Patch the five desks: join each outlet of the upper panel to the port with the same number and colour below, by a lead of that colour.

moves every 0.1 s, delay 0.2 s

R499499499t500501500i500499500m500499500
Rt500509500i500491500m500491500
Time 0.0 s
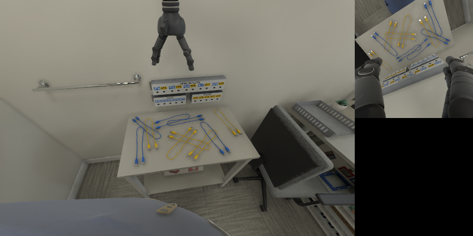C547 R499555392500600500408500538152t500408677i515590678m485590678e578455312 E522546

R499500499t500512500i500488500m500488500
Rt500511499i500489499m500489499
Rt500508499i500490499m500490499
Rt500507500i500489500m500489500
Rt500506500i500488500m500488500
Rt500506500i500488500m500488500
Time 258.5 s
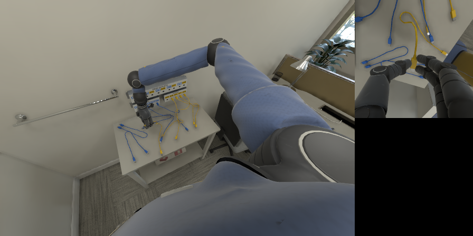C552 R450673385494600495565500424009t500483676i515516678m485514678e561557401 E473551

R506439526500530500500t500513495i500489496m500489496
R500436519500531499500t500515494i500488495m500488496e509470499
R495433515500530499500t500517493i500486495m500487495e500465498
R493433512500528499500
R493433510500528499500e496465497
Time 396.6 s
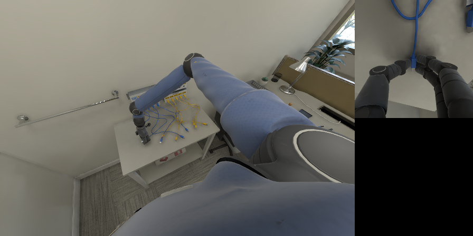C552 R434724373492600494571501430009t500483676i515515676m485514677e527576396 E473551

Rt500506498i500497500m500496499
Rt500502499i500499500m500499499
Rt500499500i500501500m500501500
Rt500498500i500503500m500502500
Rt500496500i500504500m500503500
Rt500495501i500505501m500504500
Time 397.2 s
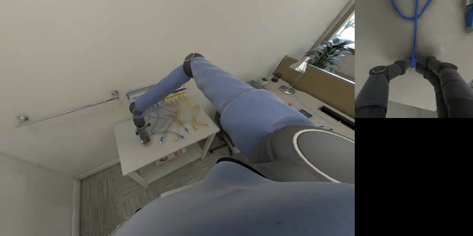C552 R434724373492600494571501430010t500482676i515515676m485516678e527576396 E473551

Rt500495501i500505501m500503500
Rt500495501i500505501
Rt500495501i500505501
Rt500495501i500505501
R500500499
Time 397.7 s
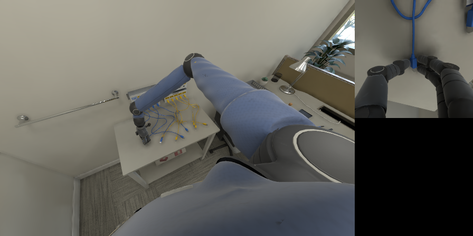C552 R434724372492600494571501430017t500479676i515518676m485520678e527576396 E473551

R500495499e497496500
R500488499t500497501i500504502
R500481499t500500501i500501501m500502500
R500479499t500501500i500499501
R500479499499500499500m500502500
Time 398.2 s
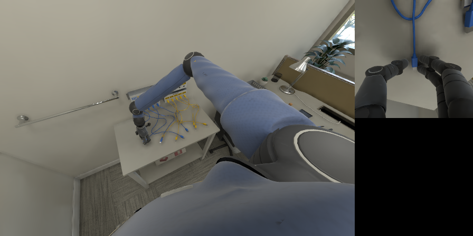C552 R434722372492600494571501430024t500475677i515523677m485520678e528572397 E473551

R500482499i500500501
R500488499
hold
hold
R499500498
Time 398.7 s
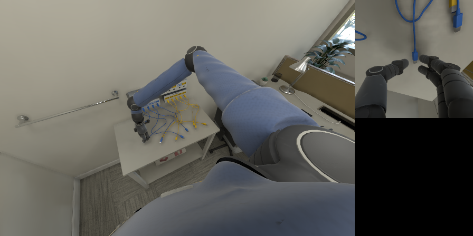C552 R434714373493600493571500430024t500476677i515522678m485522678e529568398 E473551

hold
hold
R501501498504498503500t500505500i500494500m500495500
R503504496508496506500
R506508494512493510500t500505500
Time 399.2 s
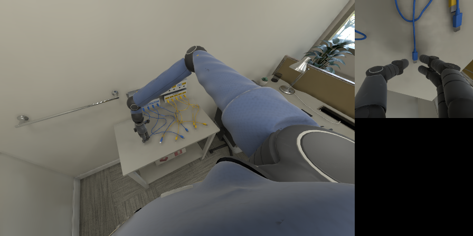C552 R434714372492600495572502431022t500477677i515522678m485521678e530568398 E473551

R506510493514492513500t500502499i500498499e525508503
R506510494514492514500t500506498i500495498m500495499
R505509495512492513500t500502499i500498499m500499499
R505508496508494510500t500506498i500495498m500495498e530520499
R503507497505497506500t500510496i500492497m500493497e524521498
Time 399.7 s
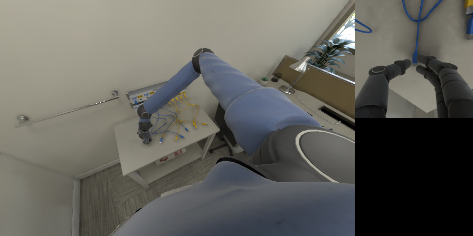C552 R436719371471595514577532445008t500484675i515515677m485515677e541572399 E473551

R501508498t500510496i500492497m500492497e518522497
R499509499t500495503i500504502m500504502e512519497
R497507501498500498500
R495504502494500494500t500489505i500512506
R493503503491500490500i500507503
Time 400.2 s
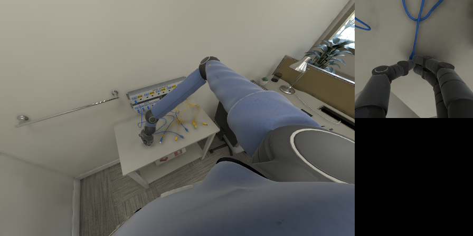C552 R437723371467593516577537448002t500487675i515510676m485514677e547581398 E473551

R493504504489500486500i500502501
R494506504487499483500
R496509503485500483500
R499509501490500488500t500496502i500501500
R502509498495500493500t500495503
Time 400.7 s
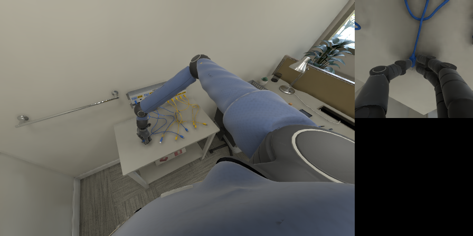C551 R434724373486599499582512444009t500484675i515516678m485516678e535578398 E473551

Rt500496502i500498499
Rt500504499i500496499m500497499
R502506497500500499500t500506498i500497500m500496499
Rt500507498i500497500
Rt500507498i500497500m500496499
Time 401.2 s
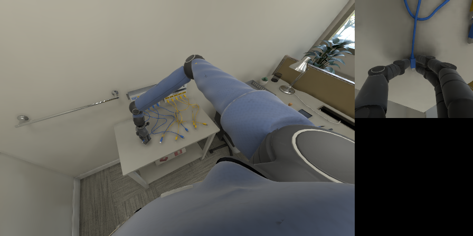C551 R434724373493600493582502443011t500480676i515513676m485515678e528578396 E473551

R501505498t500508498
R501503498t500508497i500496499m500495498
R501502498t500509497i500495499
R501501498m500494498
Rt500509497
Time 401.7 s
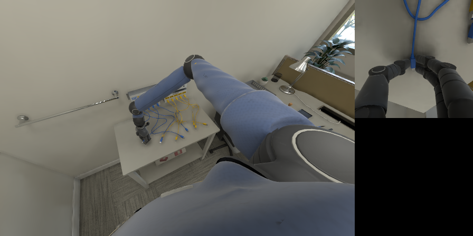C552 R434724373494600493582501443009t500482676i515512676m485514677e528577396 E473551

hold
Rm500495498
Rt500508497i500496499
hold
Rt500506498i500497500m500497499
Rt500502500i500499500m500499500
Rt500499500i500501500m500501500
Rt500498500i500503500m500502500
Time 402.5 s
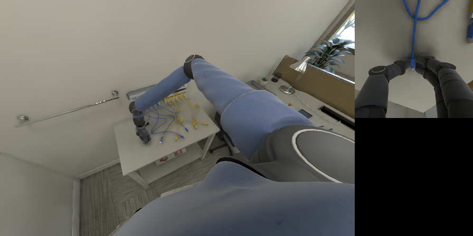C552 R435724372494600493582501443009t500481676i515512676m485514677e528577396 E473551

Rt500496500i500504500m500503500
Rt500495500i500504500m500504500
Ri500504501
Rt500495501i500504501
Ri500505501
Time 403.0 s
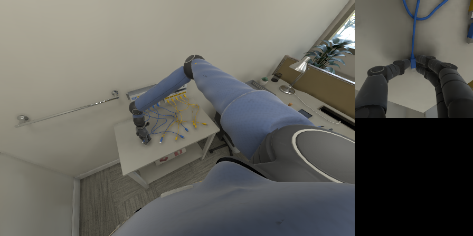C552 R435725372494600493582501443014t500479675i515514676m485518678e528578396 E473551

Rt500496501
R500500499i500505502
R500494499t500496502
R500488499i500504502
R500482499t500501501i500503501m500502500
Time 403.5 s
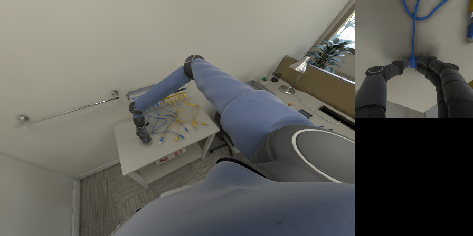C552 R435724372494600493583501443020t500476676i515517676m485520678e528577396 E473551

R500479499
R500479499t500502499m500502500
R499481499499500499500i500501500e500486502
R499488498i500501500
hold
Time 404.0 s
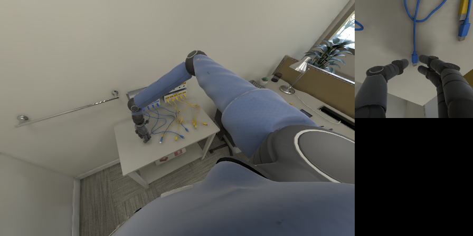C552 R435715372494600493582501443023t500476677i515521678m485522678e530571398 E473551

Rm500501500
Ri500501500
R500500499501499500500
R500505498502496499500t500503500i500498500m500498500
R500510497504492498500t500499500i500501500m500501500
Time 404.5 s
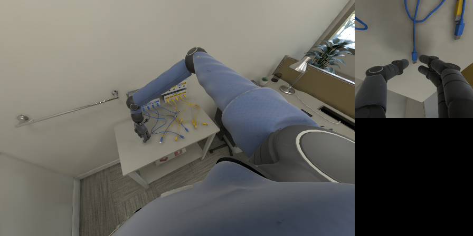C552 R435714372495600492582500443023t500476676i515522678m485523678e529570397 E473551

R501514496505489497500t500503500i500498500m500498500
R501515496506489497500t500500501i500500501m500500501
R500514497505493498500m500499500
R500513498502497499500t500499500
R501512499
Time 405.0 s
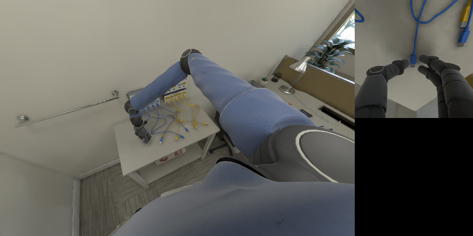C552 R436720371499600499590500457021t500478677i515521678m485522678e521572395 E473551

R501511498
R500506499
hold
R500504499500500500500
hold
